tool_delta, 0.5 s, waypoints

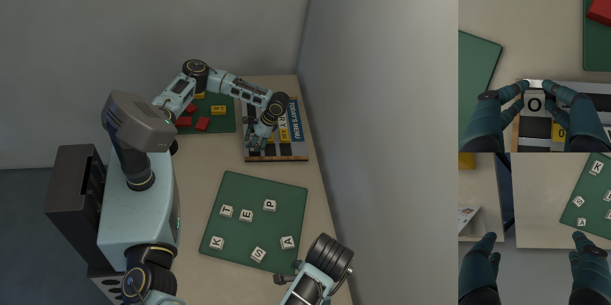R 183 860 245, 0 100 0, -8 0 100, 112, tips 19 -66 131, 19 66 131, -19 66 131, -19 -66 131. L 89 1093 870, -37 93 -4, -7 1 100, 17, tips 19 18 129, 19 -15 129, -19 -24 131, -19 24 131. Base. Camera 1162, 0 80 60, 100 0 0

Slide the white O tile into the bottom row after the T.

R500500500t500500500i500500500m500500500r500500500 L498510505497500505499t500500501i500500500m500509498r500491498 B500500500
